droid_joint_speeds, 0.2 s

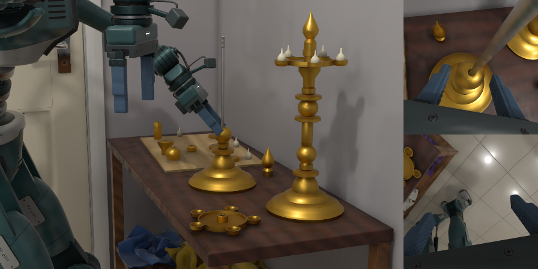R joints 93 95 -87 129 -86 95 -127, 301 -389 1020, 0 0 -100, -33 -94 -1, 110. L joints 57 40 -87 115 21 -70 75, 484 102 866, 63 -12 -76, -17 -98 1, 58. Torso joints 425. Base. Camera 341 -1462 1199, 6 97 -22, 100 -7 0

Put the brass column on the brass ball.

[0.00, 0.00, 0.00, 0.00, 0.01, 0.01, 0.00, 0.00, 0.15, 0.30, 0.01, 0.68, 0.10, -0.48, 0.26, 0.65, -0.002, 0.000, 0.000, 0.00]
